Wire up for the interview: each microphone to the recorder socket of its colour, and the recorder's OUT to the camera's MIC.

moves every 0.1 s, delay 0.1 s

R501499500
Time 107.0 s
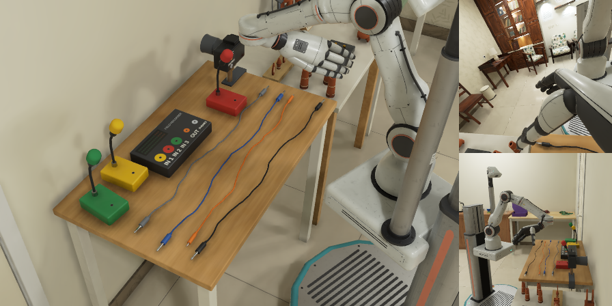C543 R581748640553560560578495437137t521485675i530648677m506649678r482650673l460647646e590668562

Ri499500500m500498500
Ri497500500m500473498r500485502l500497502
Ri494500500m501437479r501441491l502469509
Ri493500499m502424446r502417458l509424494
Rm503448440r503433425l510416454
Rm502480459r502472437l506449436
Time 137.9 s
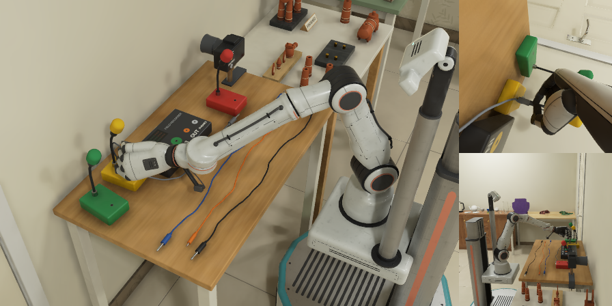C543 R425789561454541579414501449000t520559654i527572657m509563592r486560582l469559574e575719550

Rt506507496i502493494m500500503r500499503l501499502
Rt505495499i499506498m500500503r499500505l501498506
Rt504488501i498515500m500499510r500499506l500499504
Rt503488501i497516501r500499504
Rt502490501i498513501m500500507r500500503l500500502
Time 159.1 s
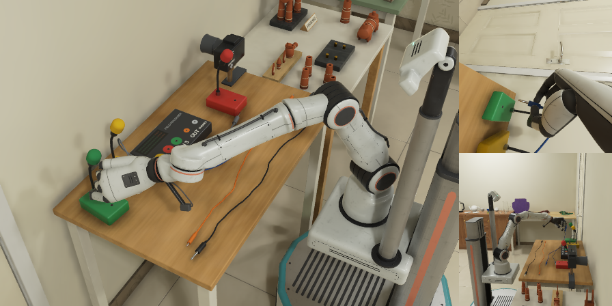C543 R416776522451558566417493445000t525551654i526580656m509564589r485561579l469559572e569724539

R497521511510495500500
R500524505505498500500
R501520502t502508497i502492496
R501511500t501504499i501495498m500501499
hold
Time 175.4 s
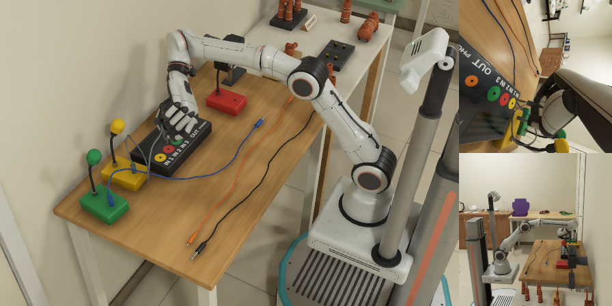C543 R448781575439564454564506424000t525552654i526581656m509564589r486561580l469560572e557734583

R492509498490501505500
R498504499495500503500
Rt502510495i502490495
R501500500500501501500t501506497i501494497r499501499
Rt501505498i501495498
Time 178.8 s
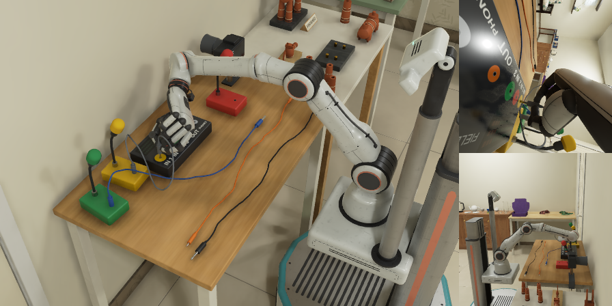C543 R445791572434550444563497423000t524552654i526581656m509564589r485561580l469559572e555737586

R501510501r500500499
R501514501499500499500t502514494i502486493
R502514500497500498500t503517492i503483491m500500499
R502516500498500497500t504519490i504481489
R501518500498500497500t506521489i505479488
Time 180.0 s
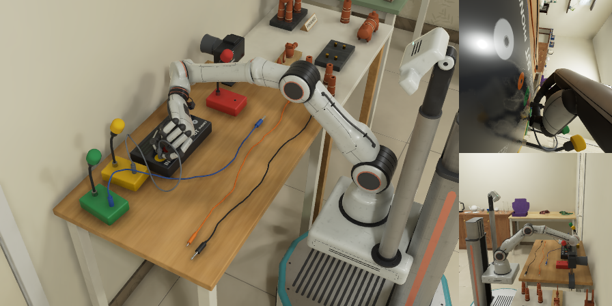C543 R445798573435550442563492423000t521553654i526581657m509564589r486561580l469559572e552740587

R501496499503500502500
R501496499
Rt505518490i504482489m500499504r500499502l501499502
Rt502504497i501496496m500497510r500499505l501499505
Rt501494500i499506499m500499509r500497512l502496508
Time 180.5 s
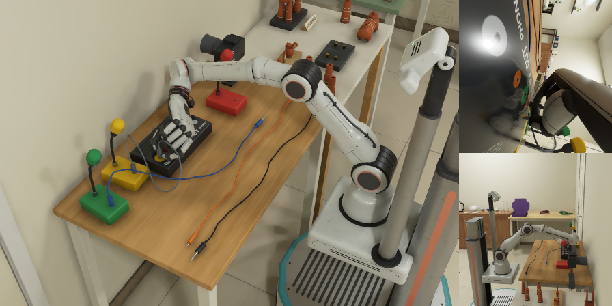C543 R445798572434550444563496422000t523553654i526581657m509564590r486560580l469559573e553739586

Rt501492500i499508500m500500506l501498509
Rt501492501i499508501m500500503
Rt500496501i499503501m500500503r500500503l500500503
Rt500500501m500500503l500500502
R502499501t500499500i500501500m500500503
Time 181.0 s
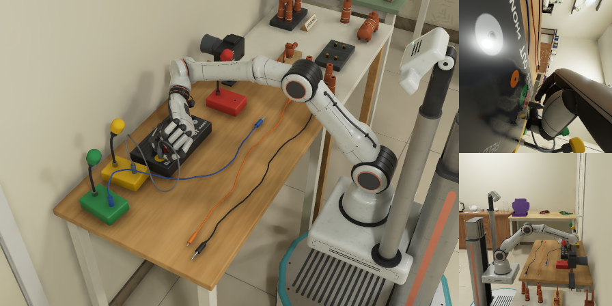C543 R445797572434550444563496422011t525544655i525589656m509562600r486557593l470556584e554738586

R505497504t500498500i500502500m500500503
R510495508m500500503
R515494512t500499500
R517493514
R515494512500499500500
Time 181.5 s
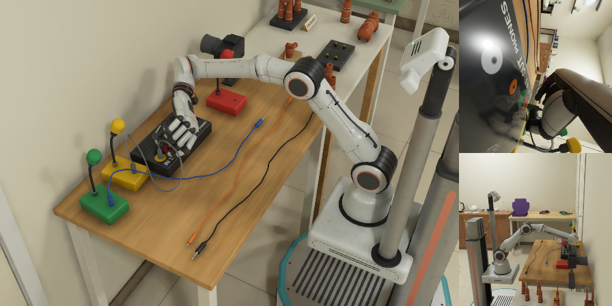C543 R449796575434550444563497422013t524542655i525591657m509562605r486557594l470556585e556737587

R510495508
R505497504
hold
hold
hold
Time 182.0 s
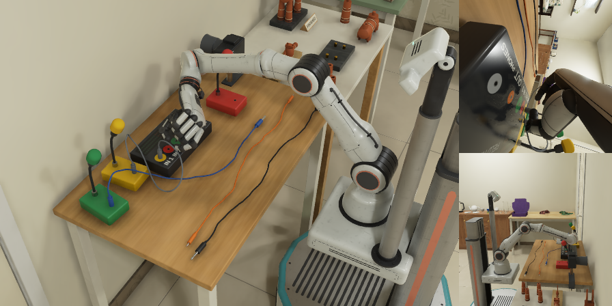C543 R453794579434550444563497423013t524542655i525591657m509562605r486557594l470556585e559735588

R508496506t499495500i499505500
R515493511501499501500t499489501i499510500
R514490509505495505500t495486510i497514510
R509489504510490509500t497486517i498516520
R508487502513487511500t499488518i499508516
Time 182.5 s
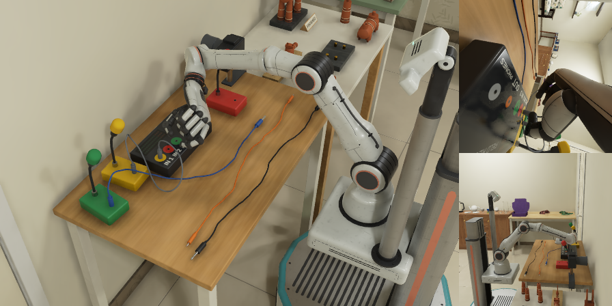C543 R458792583434550443566501425029t523532658i523602660m509562605r486557594l470556585e561733588

R509485500513486512500t502493511
R511484499513486512500t501498504i500501502
R512485497513486512500t501500501
R512486494512486513500
R512488491512485512500t500499500
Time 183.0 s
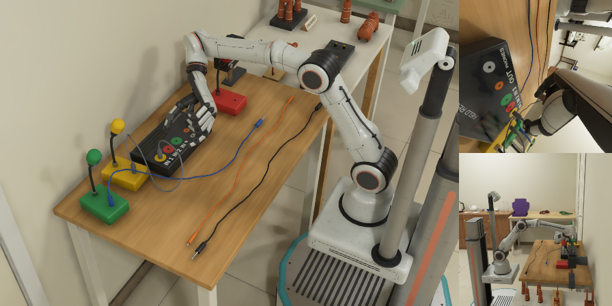C543 R463784583438549439578534447046t522521677i522613677m509562605r486557594l470556585e565728584

R512491488512485511500t499499500
R511492485512485512500
R511494482512485512500
R511496481511485511500
R511498478511484511500
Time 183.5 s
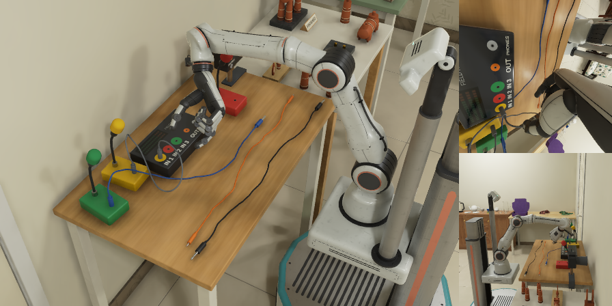C543 R469780575444549434577561480047t521520677i522613678m509562605r486557594l470556585e574721575

R510499477511484511500
R509499476511484510500
R508500476512484510500
R508500475511484511500
R508500474511484511500
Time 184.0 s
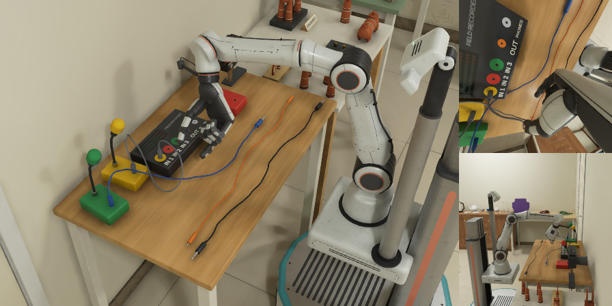C543 R474780562454554429562576517047t521520677i522613678m509562605r486557594l470556585e584716566

R507501474511485510500
R507502473511484511500
R507502473511484511500
R507501473511484511500
R507502473511484511500
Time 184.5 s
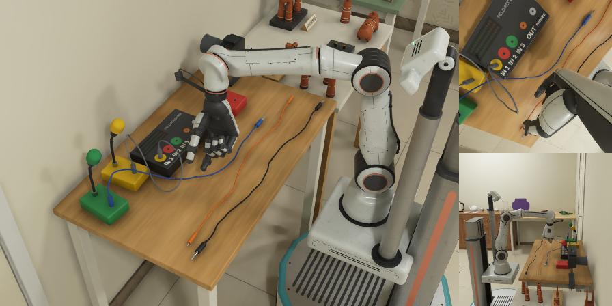C543 R478782547465560428535579550047t521520677i522613678m509562605r486557594l470556585e595712559

R507503474510484511500
R507503474510484511500
R507503474510484511500
R507503474510485511500
R507503473510484511500
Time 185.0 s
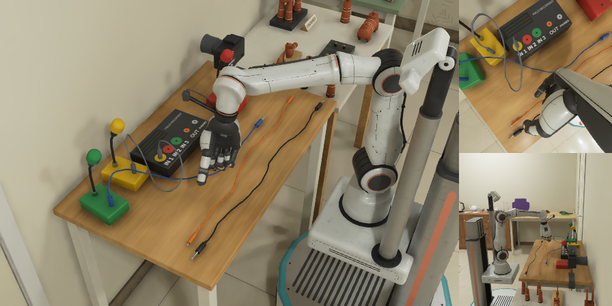C543 R481784532474568432499570571047t521520677i522613678m509562605r486557594l470556585e606711557

R507503474510484511500
R507504475510484511500
R507505474509484511500
R507506474509484511500
R506507475509484511500
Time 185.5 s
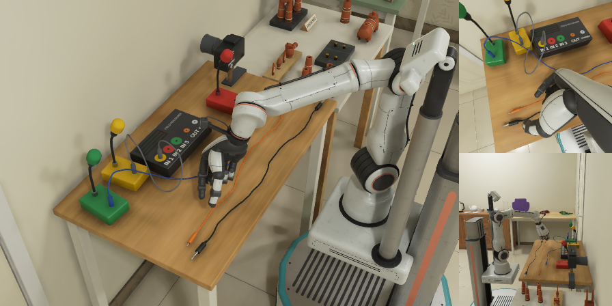C543 R485787518480577439463551577047t521520677i522613678m509562605r486557594l470556585e614711558

R506507475509483511500
R506508475509483511500
R505510476509484511500
R505510478508485510500
R504510481507486509500
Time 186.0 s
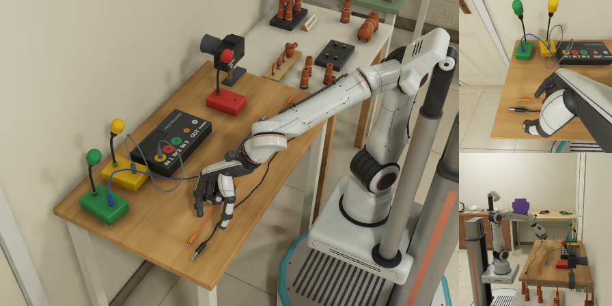C543 R487793504481584448431526567047t521520677i522613678m509562605r486557594l470556585e617711560

R503508486505489507500
R502505492503493505500
R501502497
hold
R500500501500500500500
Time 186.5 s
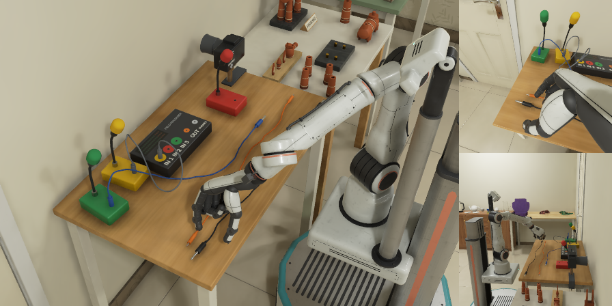C543 R488797497481586453418512555047t521520677i522613678m509562605r486557594l470556585e617711561

hold
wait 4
R500499502
hold
hold
R501499501
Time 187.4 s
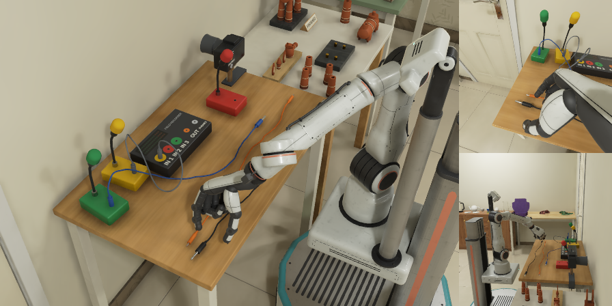C543 R488797497481586453418512555047t521520677i522613678m509562605r486557594l470556585e617711561

hold
R500500500
R497505493
R495511486
R495517487499500500500
R498520492
R506515493
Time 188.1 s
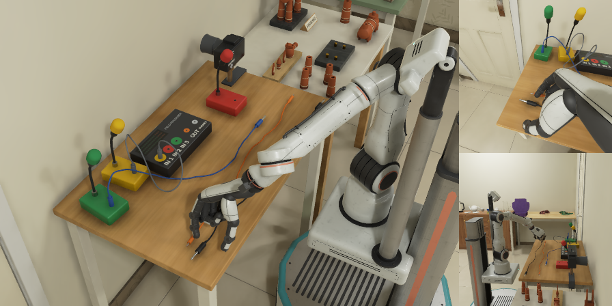C543 R486801492481586453418512555047t521520677i522613678m509562605r486557594l470556585e612711558

R514506492
R517501491
R516500491
R513498493i500500501
R508496495t500501499i499500500
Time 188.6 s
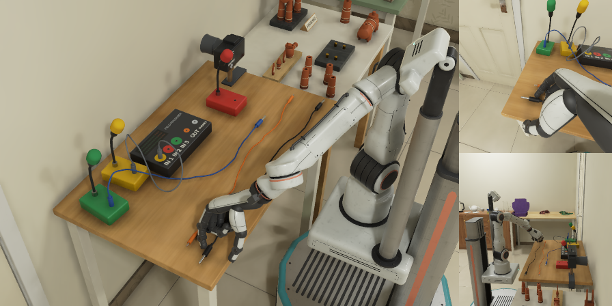C543 R492806487480586452418512556047t521520677i522613678m509562605r486557594l470556585e613711559

R501490502500499500500t501506492i500499500
R495485509501496501500t502511483i500500499
R492492520502491504500t501507484i500501500
R490503528504488507500t500502491
R492507526503489507500t500505493
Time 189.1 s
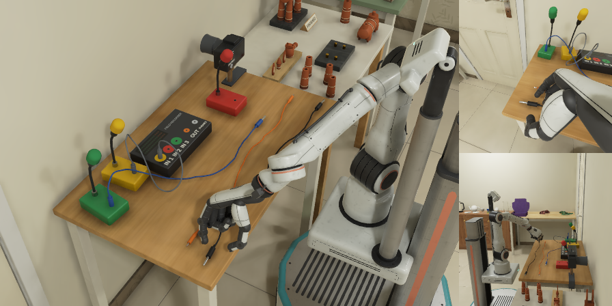C543 R492802490481586453414509550036t523530661i521613677m509562605r486557594l470556585e617711561

R495504518502492505500t501511495
R497502510t501511496
Rt501506499
Rt500501500
R501499501
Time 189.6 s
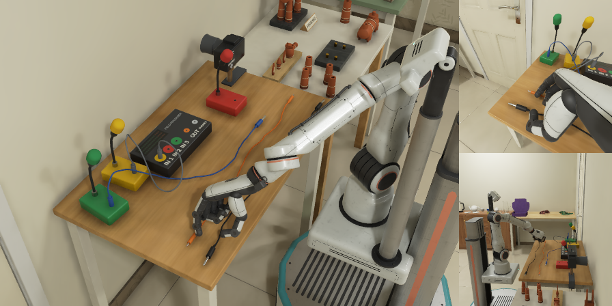C543 R489804498481587454408501539025t524541654i521614678m509562605r486557594l470556585e620711562

hold
Rt498492505i500498500
Rt498495505i501488499m500500498r500500498l501500498
Rt499491502i500497496m499500500r500499500l501500500
Rt501501496i500496486r500500501
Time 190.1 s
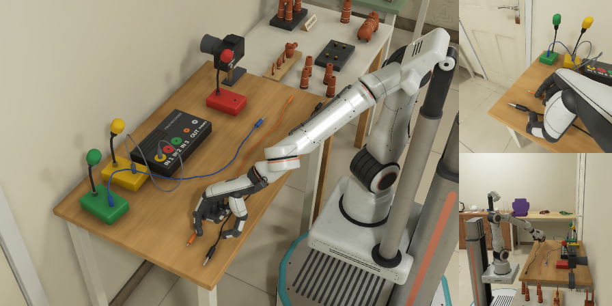C543 R489804498481587454408500539029t522535659i521609678m509562605r486557593l470556584e620711562

Rt502506496i502495480m500500501l500500501
Rt502508497i502492485
Ri502490493
Ri501490499
Rt500501500i501495500
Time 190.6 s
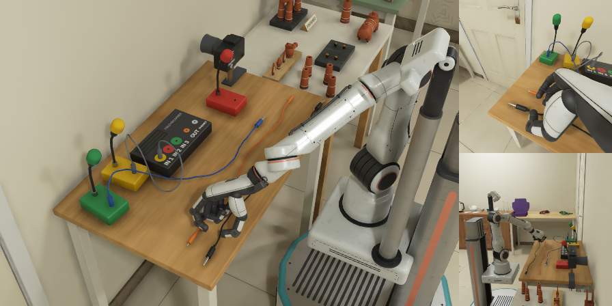C543 R489804498481587454408500539018t524540654i524597657m509562605r486557594l470556585e620711562

Ri500499500
Rt500509497i501492496m500500498r500500497l500500498
Rt500501500i500498500m500500501r499500500l501500500
Rt501503499i501495499m500500499r500500499l500500499
Rt501509497i502490496m500500496r500501497l500501497
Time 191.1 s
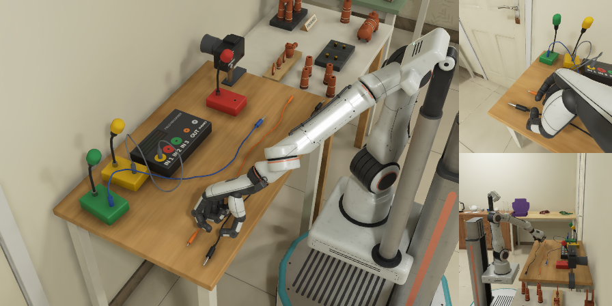C543 R489804498481587454408500539008t524546653i525588655m509561604r486557592l470556584e620711562

Rt500498501i500502501m500500501r500500501l500500501
hold
Rt499493503l501500502
Ri499502501l501500500
R499500497
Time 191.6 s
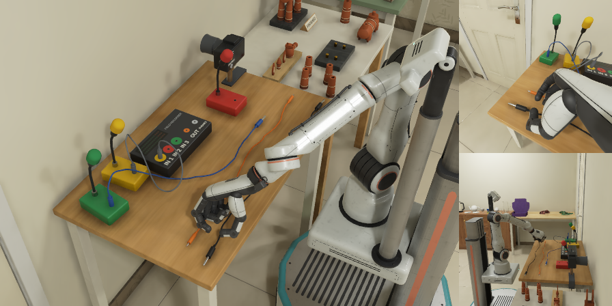C543 R489804498481587454408500539011t524544654i525590656m509561605r486557594l470556585e620711562

R497502489
R495506483
R495512481500501501500
R496515484500502501500
R498516490
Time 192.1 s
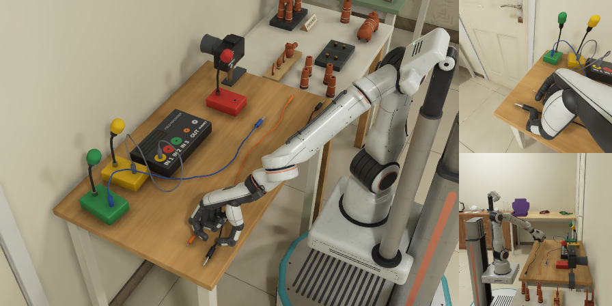C543 R487807492480587454408500540012t524543655i525590657m509561605r486557594l470556585e614711559

R499514497
R500512500
R500507500
R501505500500501500500
hold
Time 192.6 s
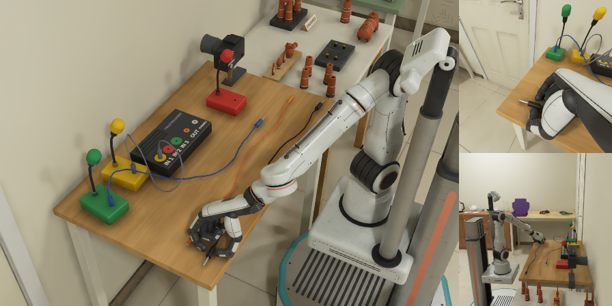C543 R486813489479586454409500541012t525543654i525590656m509561605r486557594l470556585e609711556

hold
Rt500503501i500498501
Rt500505501i501496501
Ri500496501
R500505501i500496500
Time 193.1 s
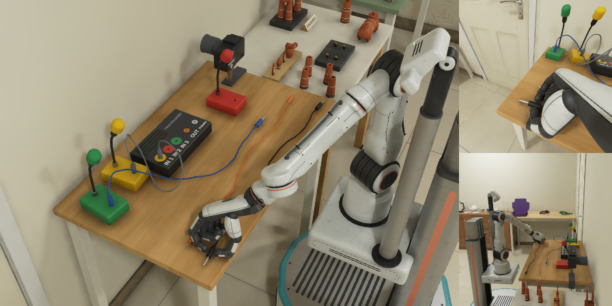C543 R486813489479586454409500541007t526546654i526587656m509561605r486557594l470556585e609711556

Rt499502500i500496500
Ri500496500
Rt498502501i500496501
Rt498503501i500496501
Ri500499501
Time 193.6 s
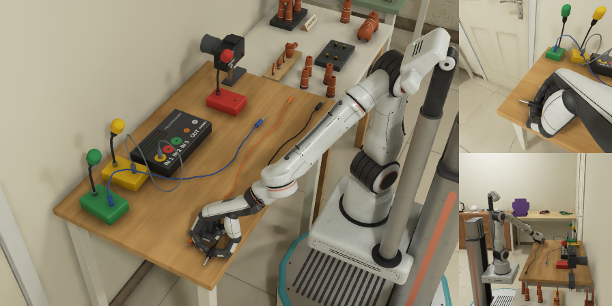C543 R486813489479586454409500542002t526548654i526582656m509561605r486557594l470556585e609711556

Rt499501499i500499499
Rt499506497i501494497m500500497r500500497l500500497
Rt500510495i502490495m500499495r500500496l501500496
Rt500511496i502490495r500500496
R501500502t500511496i502490495m500500495r500500496l501501496
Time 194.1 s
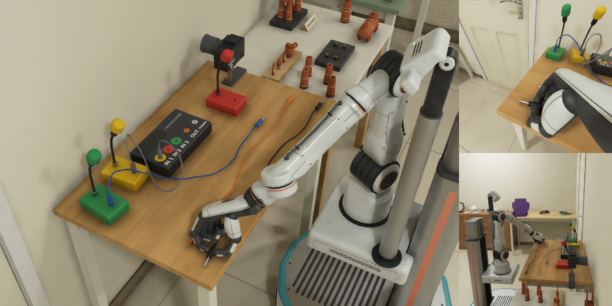C543 R486814489479586454409500542000t526550653i526580655m509561601r486557590l470556581e609711556

R501496502m500500495r500500496
R500491501t500511496m500500496r500501496l501501497
R500487501t500508497i501493497m500500496r500501496l500501497
R501485501t500504499i500496499m500500496r500501496l500501497
R501485501m500500496r500501496l500501497
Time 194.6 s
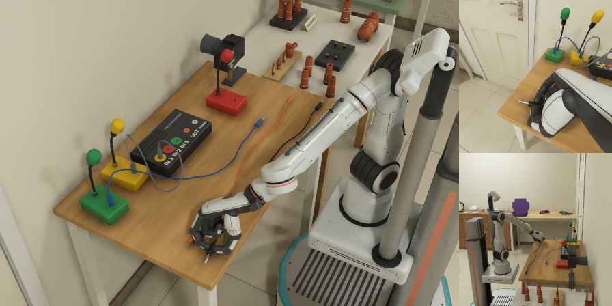C543 R486810489479586455409500542000t525551654i526580656m509561594r486558584l470558576e610711557

R500487501m500501497l500501497
R500489500m500502498r499502498
Rt501506498i501494498m500502498r499502498l500501498
hold
R501500501m500501499r500502499
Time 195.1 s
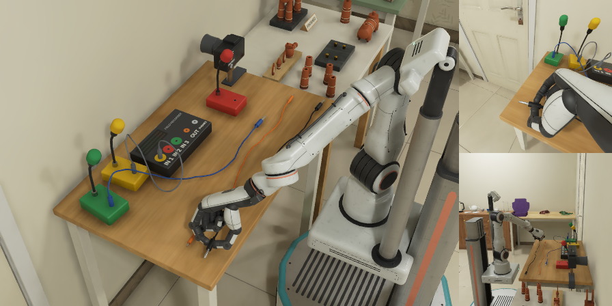C543 R486805489479587455409500542000t525550655i526580656m509563590r486560580l469559572e613711558

hold
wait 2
R499496502502497502500
R498493505505495505500
R497490510508492507500t501507497
R495488515510489509500t501508496i501493496
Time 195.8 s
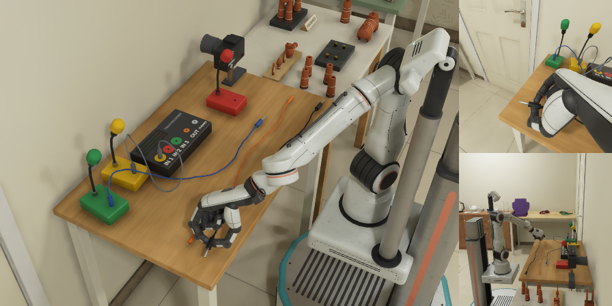C543 R486803490478587457408495538000t525550655i526580657m509564589r486561580l469559572e614711559

R492485521511487512500t502509496i502492496
R490485527512487513500t502510495i502491495
R490485531513488512500t502512495i502490495
R489485533514488512500t502513494i502489494
R488484534514487512500
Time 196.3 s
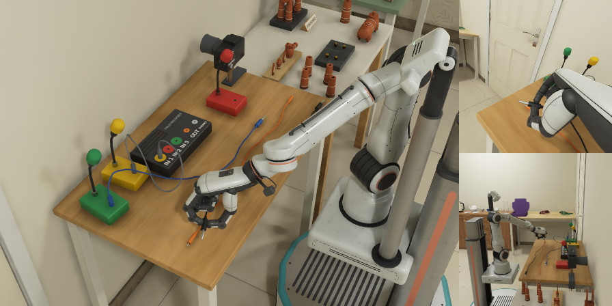C543 R481796503468590471405470511000t525551654i526580656m509564589r486561580l469559572e620712561

R488483536514487512500
R489482539514487512500
R490481540514487511500
R490480540514488510500
R490479540515488510500
